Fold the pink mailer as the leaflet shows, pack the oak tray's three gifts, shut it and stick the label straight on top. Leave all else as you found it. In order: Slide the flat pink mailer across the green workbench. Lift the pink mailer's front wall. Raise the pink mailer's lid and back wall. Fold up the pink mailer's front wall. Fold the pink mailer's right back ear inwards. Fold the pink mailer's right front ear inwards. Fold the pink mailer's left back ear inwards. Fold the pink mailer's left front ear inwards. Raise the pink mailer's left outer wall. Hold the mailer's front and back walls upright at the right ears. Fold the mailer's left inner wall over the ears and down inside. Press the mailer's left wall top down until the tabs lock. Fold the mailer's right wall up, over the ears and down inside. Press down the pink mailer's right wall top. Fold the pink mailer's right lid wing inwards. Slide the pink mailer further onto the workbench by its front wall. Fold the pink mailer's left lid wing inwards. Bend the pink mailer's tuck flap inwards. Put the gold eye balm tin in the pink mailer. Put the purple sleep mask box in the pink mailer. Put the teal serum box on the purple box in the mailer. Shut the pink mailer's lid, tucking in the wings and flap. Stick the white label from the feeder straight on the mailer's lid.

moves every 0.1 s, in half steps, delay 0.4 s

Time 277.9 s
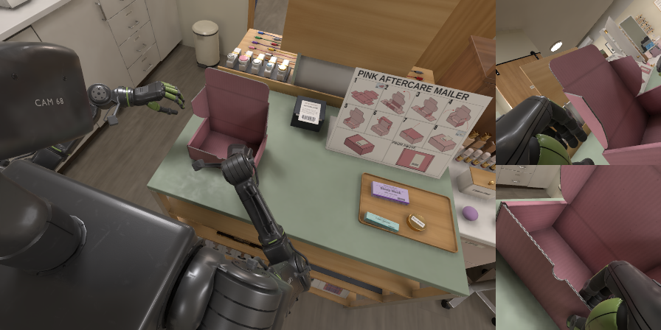C556 R497669359501599511499489599000t514540624i520554625m504550625r488545621l472549609e537659274 L448646400566573517429568481021t515471625i521435626m504435626r487435622l472433609e361648330

R501500498 L496490488497478505500t500505500i500495500m500495500r500495500l500495500
R501502498 L489480479494456510500t500510500i500489500m500489500r500490500l500490500e448482467
R500504496 L489472472494450510500e456486468
R500506496 L495470473496454507500m500495500e498514470
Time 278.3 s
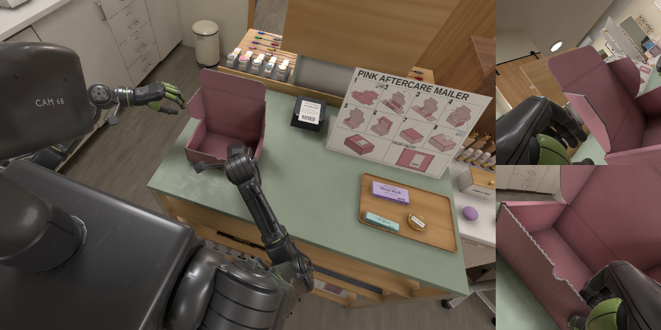C556 R497669359500599510495490599000t514540624i520554625m504550625r488545621l472549609e537659274 L449646400566573517429568481021t515471625i521435626m504435626r487435622l472433609e361648330

R502508497t494525487 L500470481495454508500e542546475
L508462498494446510500e587558501
L518446516492438509500e621548536
L537430535490438508500e650522578
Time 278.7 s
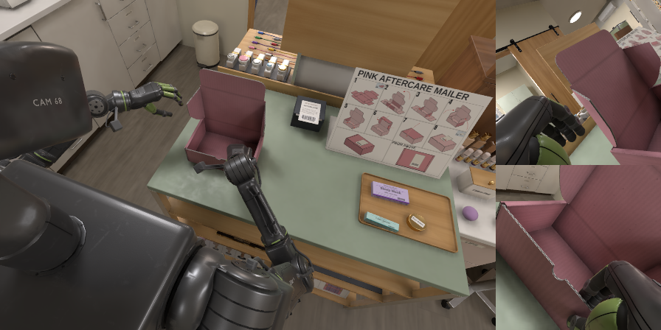C556 R497670359500599511495489599000t514540624i520554625m504550625r488545621l472549609e537659273 L446642396552579533435562456040t515480625i521425626m504425626r487425622l472423609e354647323

L555420549490442508500
L569430541489452507500
R500508496 L578446523490466505500
L583468500491482506500e586452554
